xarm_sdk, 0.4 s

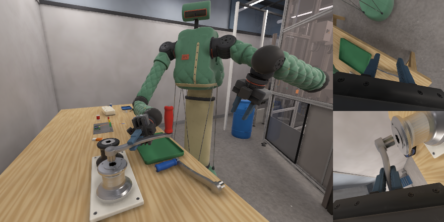R 975 136 168, 95 28 -15, -19 13 -97, 13. L 668 418 240, -22 -30 -93, 40 84 -36, 42. Camera 1308 456 394, -84 -49 -25, -50 87 0
right.set_servo_cartesian([975.0, 136.0, 167.7, -98.7, 10.3, -75.1])
right.set_gripper_position(98)
left.set_servo_cartesian([668.1, 418.3, 240.0, -158.6, -3.7, 153.0])
left.set_gripper_position(324)

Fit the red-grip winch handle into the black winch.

right.set_servo_cartesian([954.4, 94.9, 189.2, -99.2, 10.7, -62.7])
right.set_gripper_position(0)
left.set_servo_cartesian([668.1, 418.2, 239.9, -158.6, -3.7, 153.0])
